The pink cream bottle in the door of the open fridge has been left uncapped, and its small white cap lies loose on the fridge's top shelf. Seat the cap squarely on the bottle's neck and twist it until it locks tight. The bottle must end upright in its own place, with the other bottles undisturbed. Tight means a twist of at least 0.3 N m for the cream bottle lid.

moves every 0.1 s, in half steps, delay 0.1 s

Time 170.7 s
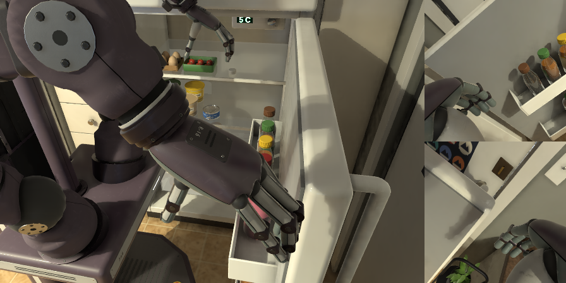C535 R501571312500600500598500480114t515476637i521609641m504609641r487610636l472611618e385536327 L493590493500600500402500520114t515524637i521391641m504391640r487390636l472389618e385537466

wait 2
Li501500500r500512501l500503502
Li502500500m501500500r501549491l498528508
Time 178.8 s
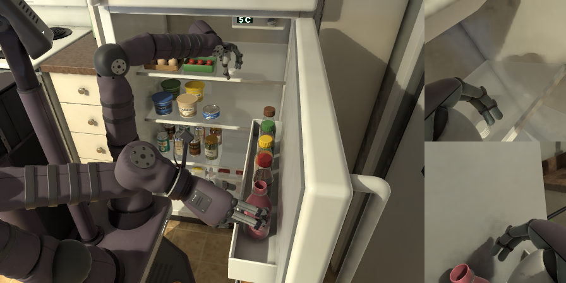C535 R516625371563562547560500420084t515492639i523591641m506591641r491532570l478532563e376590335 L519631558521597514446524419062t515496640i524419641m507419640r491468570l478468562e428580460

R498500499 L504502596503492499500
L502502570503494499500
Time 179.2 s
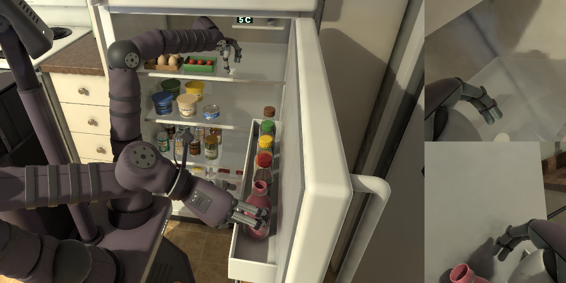C535 R516625371563562547560500420084t515492639i523591641m506591641r491532570l478532562e376590335 L519631574520597516450524417063t515497640i524419641m507419640r491468570l478468562e434582473

L499498508500498500500
hold
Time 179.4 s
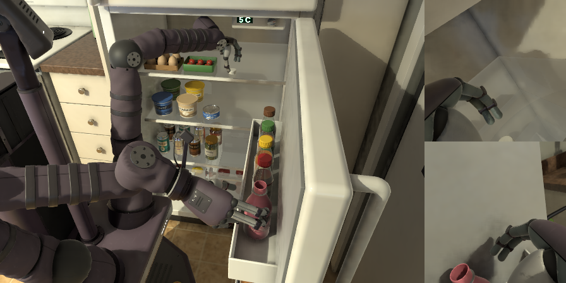C535 R516625371563562547560500420084t515492639i523591641m506591641r491532570l478532562e376590335 L520631576520597516450524417063t515497640i524419641m507419640r491468570l478468562e434582475

hold
hold
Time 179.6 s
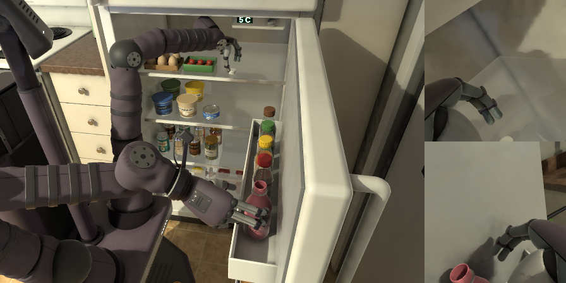C535 R516625371563562547560500420084t515492639i523591641m506591641r491532570l478532562e376590335 L520631576520597516451524416063t515497640i524419641m507419640r491468570l478468562e435582475

hold
hold
R499498497 L499496497
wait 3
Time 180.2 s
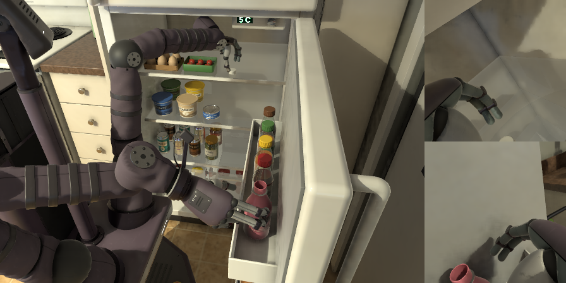C535 R516625371563562547560500420084t515492639i523591641m506591641r491532570l478532562e376590335 L520631576520597516451524416063t515497640i524419641m507419640r491468570l478468562e435582475

hold
R502506501t500501500 L500500500
R507516504t500502500i500499500m500499500 L499502502i500501499
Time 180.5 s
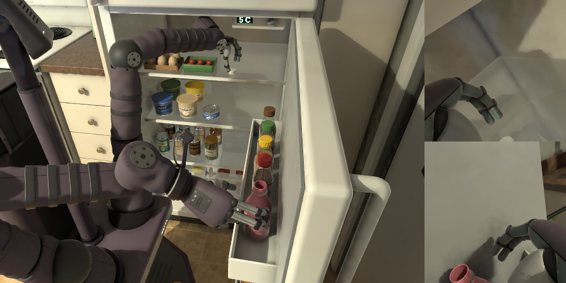C535 R516624371563562547560500420084t515492639i523591641m506591641r491532570l478532562e376590335 L520631576520597516451524416063t515497640i524419641m507419640r491468570l478468562e435582475

R513532513t500506501i500497500m500497500r500500499l500500499 L500506506497500501500
R517542518t500501500i500499500m500499500r500500501l500500501 L499510508494500504500t500499500i500501500m500501500
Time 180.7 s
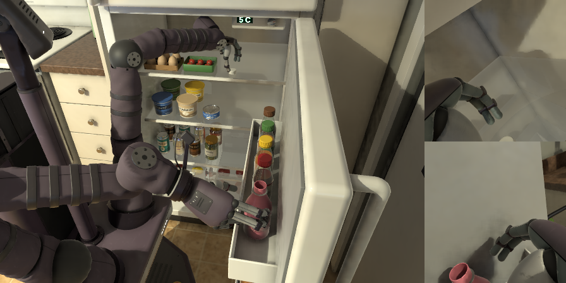C535 R516626371563562547560500420082t515494640i523591641m506591641r491532570l478532562e376590335 L520631576520597516451524416063t515497640i524419641m507419640r491468570l478468562e435582475

R518546521t500505501i500498500m500498500r500500499l500500499 L501512511492500504500
R521544520t500499500i500499500r500500501l500500501 L501514511492500504500
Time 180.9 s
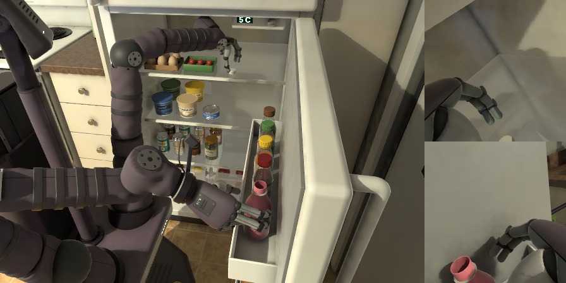C535 R518630373563562547560500420079t515496640i523589641m506590641r491532570l478532562e378589336 L520632577518597514451522416062t515497640i524420641m507419640r491468570l478468562e435583477

R521536520t500504500i500497500m500497500r500500499l500500499 L499512510492500504500t500495500i500502500m500502500r500500499l500500499
R520528517t500497499i501500500m500499500r500500501l500500501 L499514510492500506500t500497500i500503500m500503500r500501500l500500501
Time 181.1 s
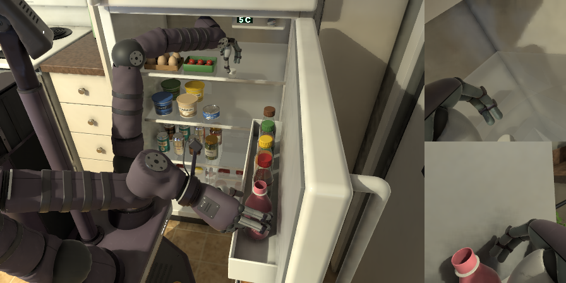C535 R520634375563562547560500420077t515497640i523589641m506589641r491532570l478532562e381588336 L520634578517598512450519415062t515496640i524420641m507420640r491468570l478468562e435583479

R515516511t500503500i500497500m500497500r500500499l500500499 L499514508492500506500t500493499i500504499m500504499r500500499l500500499
R511510506t500504500i500494500m500494500r500500501l500500501 L500514506492500506500t500498500i500503500m500503500r500500501l500500501
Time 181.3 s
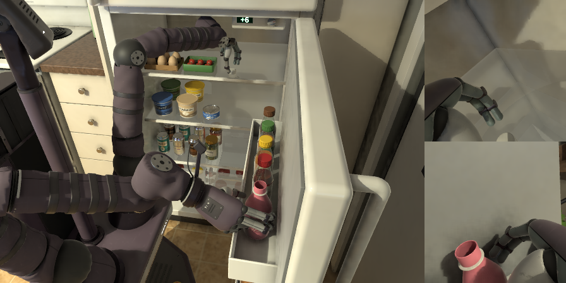C535 R522636376563562547560500420075t515497640i524588641m506587641r491532570l478532562e384587336 L519635579516598509450516415056t515493640i524422641m507422640r491468570l478468563e436584481

Rt500511500i500488500m500488500 L501516504490500505500t500495500i500504500m500503500r500500499l500500499
R503502499t500510500i500488500m500488500 L501514503490500505500t499500500i500502500r500500501l500500501
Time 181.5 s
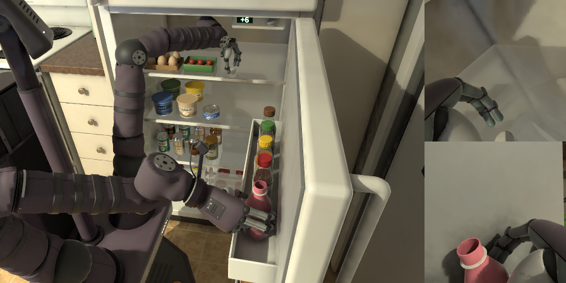C535 R523637377563562547560500420067t515501640i524583641m506583641r491532570l478532562e386586336 L520637579514599507450513414052t515491640i524424640m507424640r491468570l478468562e437585483

R501500496t500509500i500489500m500490500 L499512502492500506500t500495499i500504499m500503499r500500499l500500499
Rt500501500i500498499m500498499r500500499 L500506500494500504500t500502500i500499500m500500501r500500501l500500501
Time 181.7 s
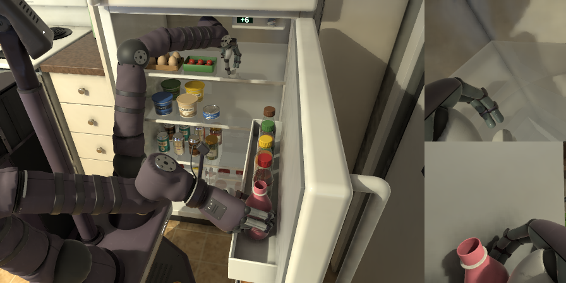C535 R523637377563562547560500420057t515505640i524577641m506577641r491532571l478532563e387586336 L520638579512599504450509414048t515489640i524426640m506425640r491468570l478468562e437585485

Rt500513499i499494498m500494497r500500497l500500497 Lt500496500i500503500m500503500r500500499l500500499
Rt501525497i498490497m500489496r500500496 Lt500503501i500498501m500499501r500500501l500500501
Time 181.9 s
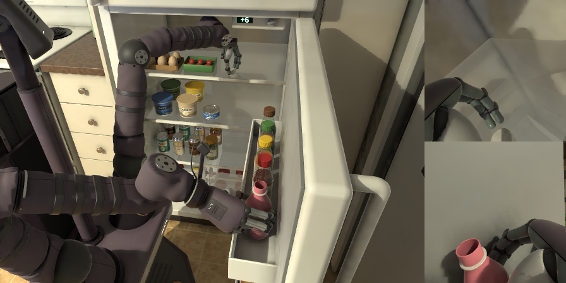C535 R523637377563562547560500420058t515503640i524576641m506576641r491532570l478532563e387586336 L520639579511599502450507414047t515488639i524426640m507426640r491468570l478468562e438586487

Rt501529496i498488497m500487496r500500496l500500497 L498498499t500502500
Rt501530496i498484497m500484496r500500496l500501497 Lt500497500i500505500m500506500
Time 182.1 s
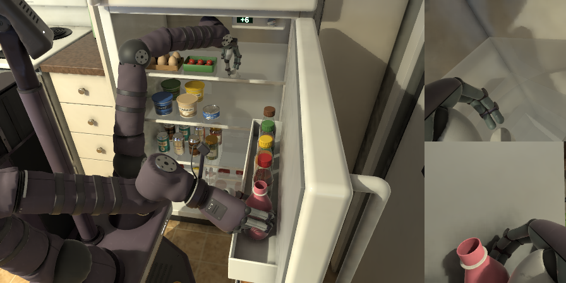C535 R523637377563562547560500420055t516506640i524576640m506576640r491532567l478532560e387586336 L520639579511599502450507414047t515488640i524427641m506427641r491468570l478468563e438586487

Rr500501496l500501497 Lt500489500i500512500m500512500
Rr500501497l500501497 Lt500489500i500512500m500512500
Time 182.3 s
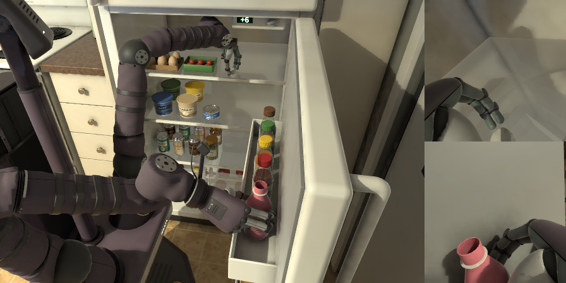C535 R523637377563562547560500420055t515506640i524576640m506576640r491532565l478532558e387586336 L520639579511599502450507414042t515487640i524430641m506430641r491468570l478468563e438586487

Rt501530495r500501497l500501497 Lt500497499i500502499m500502499r500500499l500500499
Rr500501497l500501497 Lt501488497i499504498m500505497r500499497l500500497
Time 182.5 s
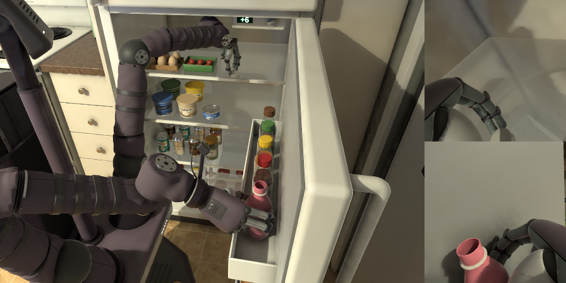C535 R523637377563562547560500420055t515505640i524575640m507575640r491533563l478533556e387586336 L520639579511599502450507414029t515481640i524437641m507437641r491468570l478468563e438586487

Lt502477494i498509496m499509495r500500496
Rr500501497l499501498 Lt502474493i498513496m499513495r500500496l500500497
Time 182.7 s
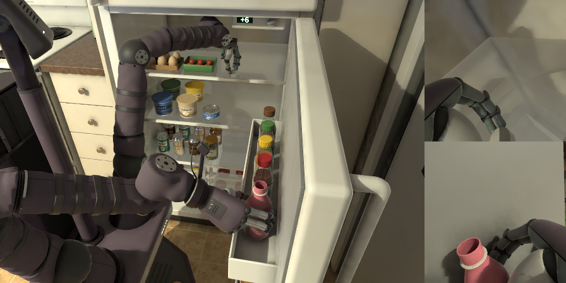C535 R523637377563562547560500420055t516506640i524576640m507576641r491534560l478534554e387586336 L520639579511599502450507414027t516479639i523436640m507436640r491467568l478468561e438586487

Lr500500496l500499497
Lt501475493i498515495m500514495r500499496l500499497
